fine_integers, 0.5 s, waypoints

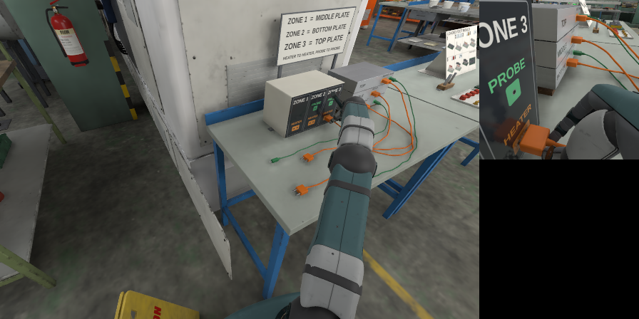R 736 -499 44, 59 15 -79, 19 -98 -5, 2, tips 14 33 124, 16 55 125, 6 44 66. Base. Head -15 42. Camera 16 149 575, 72 -19 -67, -26 -97 0
73554,-49908,4366,-28673,-2552,-9601,169,1410,3299,12395,1610,5508,12541,619,4428,6582,0,0,0,-2635,7329

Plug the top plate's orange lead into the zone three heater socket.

75644,-48901,4327,-28645,-2893,-9763,0,1611,4798,11979,1921,3828,11925,624,4536,6217,-6,0,-2,-2616,7301
